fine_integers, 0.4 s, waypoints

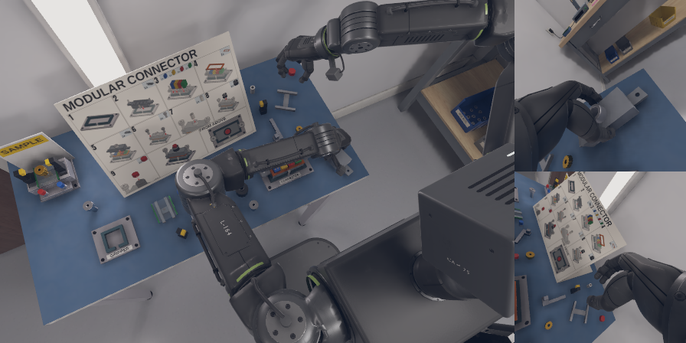R 525 -60 1101, 0 0 -100, 79 62 0, 30, tips 13 18 105, 20 61 105, 6 60 105, -9 33 56, -18 33 50. L 375 -149 881, 0 1 -100, -24 97 1, 41, tips 13 -12 104, 20 -65 106, 5 -65 105, -8 -33 51, -17 -33 46. Base. Camera 151 245 1711, 30 -19 -94, -44 -90 4
52518,-6045,110072,-13777,-28221,-12,3032,1279,1759,10469,2014,6060,10542,567,6043,10512,-852,3338,5563,-1790,3289,5004,37503,-14930,88068,-3859,31175,82,4080,1267,-1200,10434,2000,-6540,10556,537,-6542,10549,-792,-3338,5092,-1709,-3286,4630,0,0,0

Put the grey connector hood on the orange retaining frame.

52499,-6017,110089,-13781,-28226,-2,2988,1288,1763,10473,2010,6000,10561,565,6037,10515,-857,3339,5552,-1767,3282,5011,37568,-14422,93083,-8111,30297,74,2619,1437,-3326,10017,1901,-5448,10351,508,-5543,10306,-794,-3339,4921,-1718,-3286,4453,13,-13,3
